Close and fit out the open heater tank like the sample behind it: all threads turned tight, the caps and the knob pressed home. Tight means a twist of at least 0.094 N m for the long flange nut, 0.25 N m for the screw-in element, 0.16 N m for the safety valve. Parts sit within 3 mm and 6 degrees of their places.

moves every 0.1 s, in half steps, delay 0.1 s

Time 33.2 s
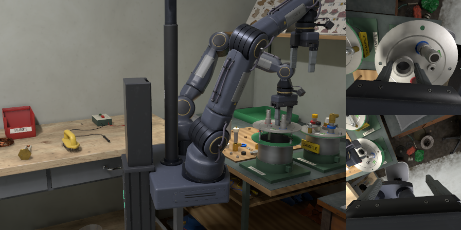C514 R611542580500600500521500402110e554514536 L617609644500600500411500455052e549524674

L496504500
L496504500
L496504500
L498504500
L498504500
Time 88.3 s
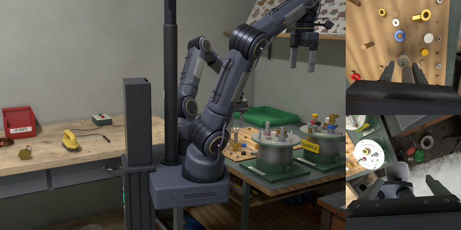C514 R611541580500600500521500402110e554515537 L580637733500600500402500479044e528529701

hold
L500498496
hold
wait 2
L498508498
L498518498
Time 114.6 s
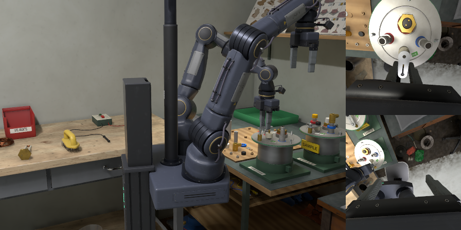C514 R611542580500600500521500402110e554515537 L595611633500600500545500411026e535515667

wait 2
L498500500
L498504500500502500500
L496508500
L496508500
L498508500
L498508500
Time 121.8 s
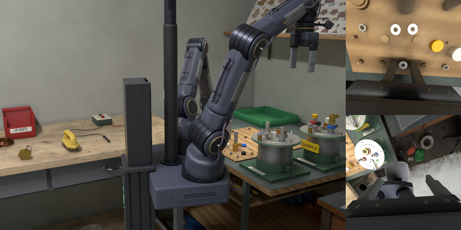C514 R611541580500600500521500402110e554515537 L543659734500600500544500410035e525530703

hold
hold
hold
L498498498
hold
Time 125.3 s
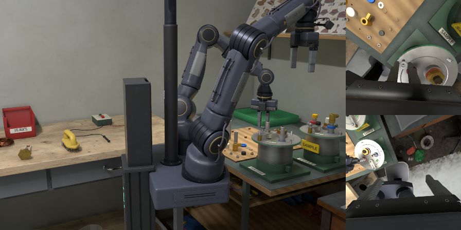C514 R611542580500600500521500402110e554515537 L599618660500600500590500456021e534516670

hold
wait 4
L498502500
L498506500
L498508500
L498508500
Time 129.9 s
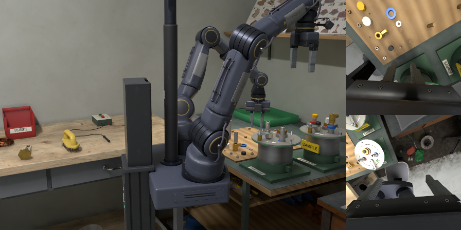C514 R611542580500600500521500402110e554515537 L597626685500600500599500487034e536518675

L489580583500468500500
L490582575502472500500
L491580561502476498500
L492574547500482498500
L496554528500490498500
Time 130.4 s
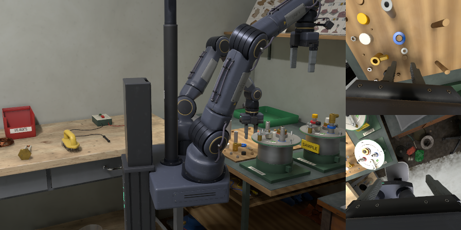C514 R611542580500600500521500402110e554515537 L594647706499600500599501515034e549528683

L499536512
L500518500500498500500
L498504498
L498498498
hold
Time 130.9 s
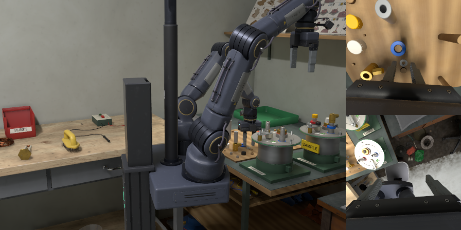C514 R611541580500600500521500402110e554515537 L594656709500600500598500520034e554534687

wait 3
L498498498
hold
hold
L500508496
L500518496
L500520496
L498514498
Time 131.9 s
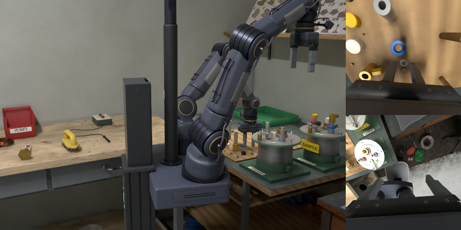C514 R611541580500600500521500402110e554515537 L594658709500600500598500520034e555535687

L498506500
hold
hold
L498500500502500500500
hold
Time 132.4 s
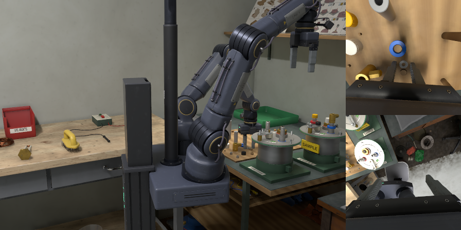C514 R611541580500600500521500402110e554515537 L594660709500600500598500520034e556536687

hold
L498500500500500500466
hold
hold
hold
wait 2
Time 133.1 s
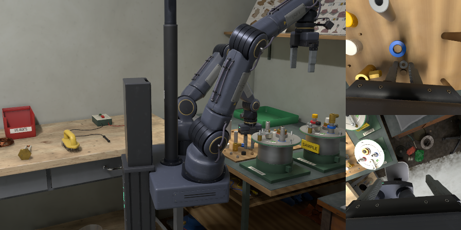C514 R611542580500600500521500402110e554515537 L594660709500600500598500520021e557536687

hold
hold
L498482498
L501460494
L510430481500506500500
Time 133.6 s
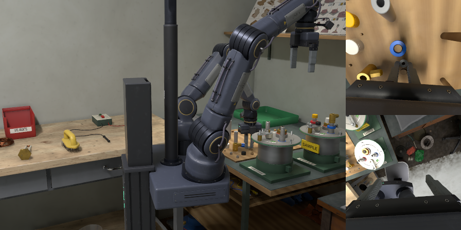C514 R611542580500600500521500402110e554515537 L594658709500600500598500520020e556535687

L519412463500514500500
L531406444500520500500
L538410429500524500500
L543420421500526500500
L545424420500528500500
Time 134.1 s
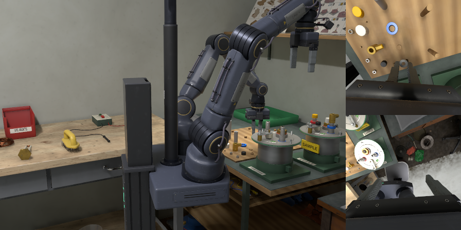C514 R611541580500600500521500402110e554515537 L600638698500600500600500507020e547525678

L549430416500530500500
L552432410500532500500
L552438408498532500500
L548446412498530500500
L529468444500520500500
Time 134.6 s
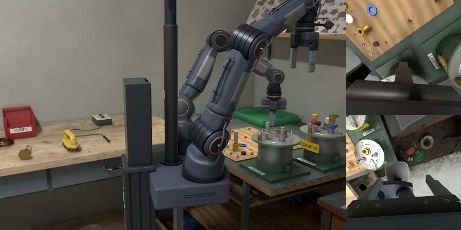C514 R611542580500600500521500402110e554515537 L615618673500600500597500477000e546521670

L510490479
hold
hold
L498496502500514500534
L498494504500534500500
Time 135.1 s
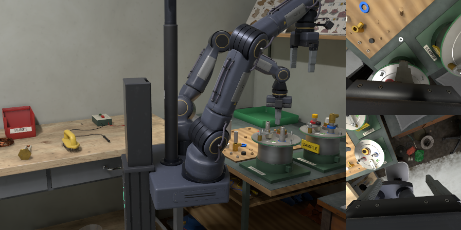C514 R611542580500600500521500402110e554515537 L618616668500600500595500470000e548521667

L497494510500558500500
L497498514500576500500
L497502516500588500500
L497504514500592500500
L497504514500596500500
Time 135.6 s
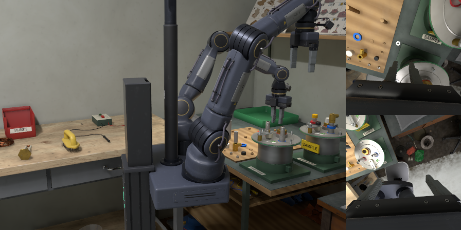C514 R611542580500600500521500402110e554515537 L618616671500600500560500420034e547522672

L497506516500596500500
L497508516500594500500
L497510516500596500500
L497512514500592500500
L497514514500592500500
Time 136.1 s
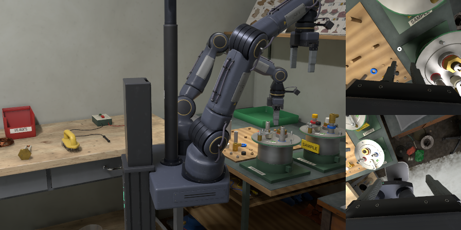C514 R611542580500600500521500402110e554515537 L617618675500600500478500403034e547525679

L497520516500596500500
L497526516500596500500
L497540514500590500500
L497558512500578500500
L497590508500552500500
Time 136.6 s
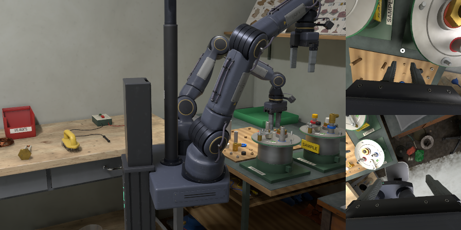C514 R611541580500600500521500402110e554515537 L617626679500600500413500451034e548529686

L498616502
L496618500
L498604500
L496578500
L498548500
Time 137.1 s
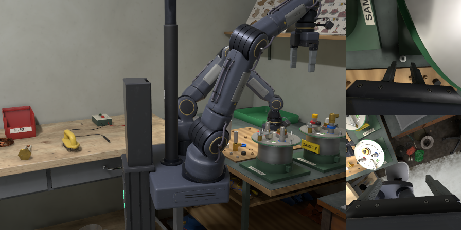C514 R611542580500600500521500402110e554515537 L617654680499600500406499465034e560540689

L498522500
hold
hold
L498498498
L498500498
L500510500
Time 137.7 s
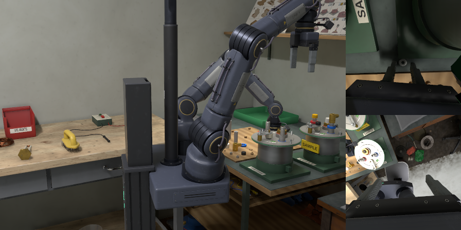C514 R611542580500600500521500402110e554515537 L617659680500600500406500465034e563544690

L500518500
L500518500
L500512500
L498506500
hold
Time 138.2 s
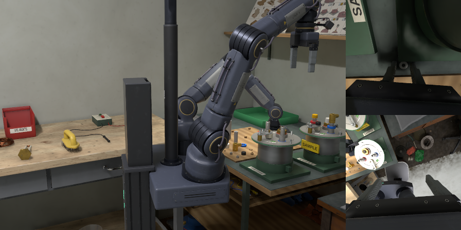C514 R611542580500600500521500402110e554515537 L617662680500600500406500465034e565546690

hold
L498500498500500500466
hold
hold
hold
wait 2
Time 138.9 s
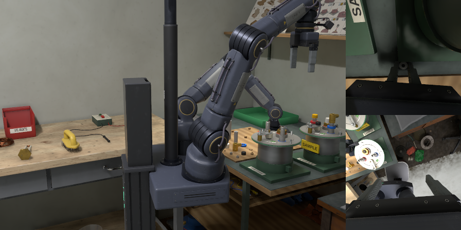C514 R611542580500600500521500402110e554515537 L617662680500600500406500465021e565546690

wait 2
L498480500
L498454500
L498418500
L498390498
L500376496500498500500
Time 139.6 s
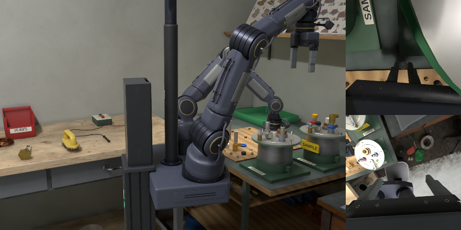C514 R611542580500600500521500402110e554515537 L617651680500600500406500465021e560541689

L503374490500492500500
L511378469500476500500
L521388446500456500500
L531410420500436502500
L538436407500424502500
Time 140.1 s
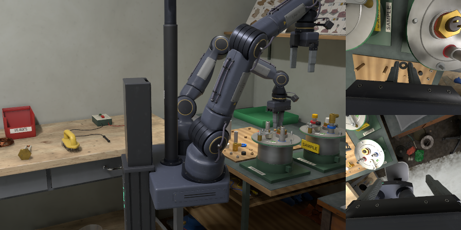C514 R611541580500600500521500402110e554515537 L621619671501600500417500444021e550528684

L538468403500420500500
L534494413500428498500
L521516442500450500500
L511526469498472500500
L503520490
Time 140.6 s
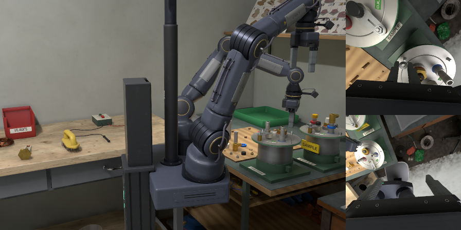C514 R611542580500600500521500402110e554515537 L629616651499600500462500407021e557528669

L500506498500498498500
hold
L498498500500500500500
hold
hold
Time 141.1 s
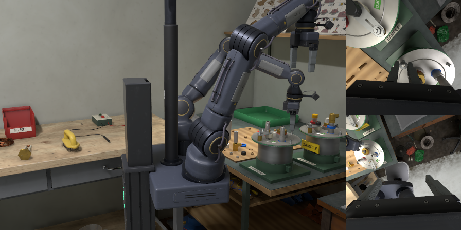C514 R611542580500600500521500402110e554515537 L630617650500600500464500407021e559529668

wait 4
L496500502
hold
L498498502
hold
hold
L498500500
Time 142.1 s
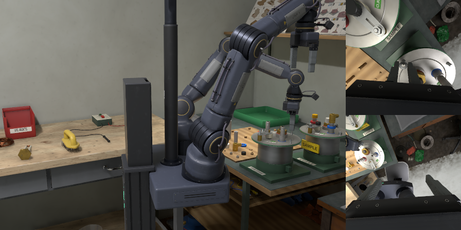C514 R611542580500600500521500402110e554515537 L629617650500600500464500407021e559529669

L498504500
L498506500
L498508500
L498508500
L498510500
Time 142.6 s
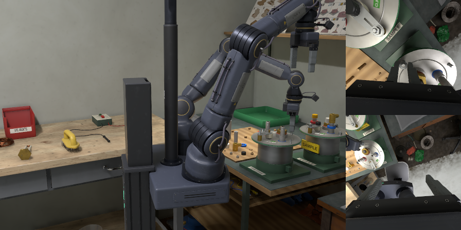C514 R611542580500600500521500402110e554515537 L629619650500600500464500407021e559530669

L498510500
L498510502
L498508502
L498508500
L498508500
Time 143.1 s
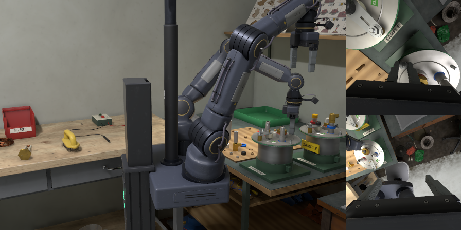C514 R611542580500600500521500402110e554515537 L629622650500600500464500407021e560531669

L498508500
L498506500
hold
hold
L498500500500500500513
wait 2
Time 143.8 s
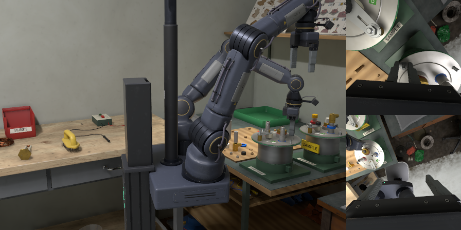C514 R611542580500600500521500402110e554515537 L630623650500600500464500407021e561531669

hold
L498500502
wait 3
L494480505500496500500
L487458517500486500500
L468442541500462500500
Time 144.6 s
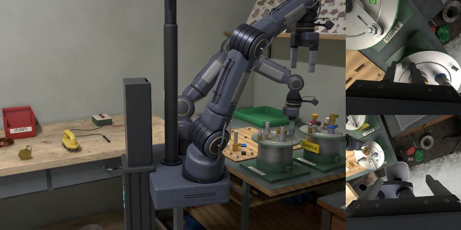C514 R612542580500600500521500402110e554515537 L629622651500600500465500406034e560531669

L446440568500436500500
L430450590500416500500
L423464602500408500500
L423480604500406500500
L423488604500404500500
